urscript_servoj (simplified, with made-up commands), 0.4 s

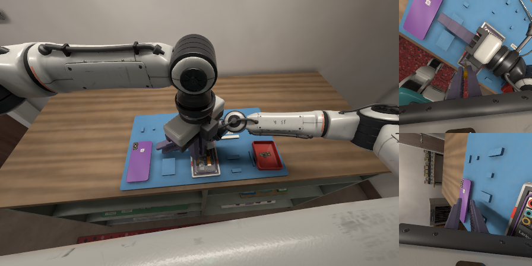R joints 63 37 -94 101 -61 21 -152, 417 81 55, 5 90 -44, -2 -44 -90, 20. L joints 92 9 -88 107 92 -91 138, 341 -30 132, 0 -1 -100, 65 -76 1, 10. Torso joints 409. Base. Head -8 54. Camera 142 -10 507, 58 -8 -81, -13 -99 0
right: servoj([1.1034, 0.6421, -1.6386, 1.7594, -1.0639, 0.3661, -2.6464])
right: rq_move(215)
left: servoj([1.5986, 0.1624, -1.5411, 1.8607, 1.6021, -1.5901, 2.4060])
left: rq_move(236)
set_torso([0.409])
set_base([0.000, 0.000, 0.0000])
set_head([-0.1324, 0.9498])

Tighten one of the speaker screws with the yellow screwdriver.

right: servoj([1.1091, 0.6436, -1.6401, 1.7632, -1.0645, 0.3661, -2.6403])
left: servoj([1.5990, 0.1619, -1.5385, 1.8479, 1.6107, -1.5931, 1.4275])
left: rq_move(255)
set_torso([0.407])
set_base([0.000, 0.000, -0.0001])
set_head([-0.1335, 0.9489])
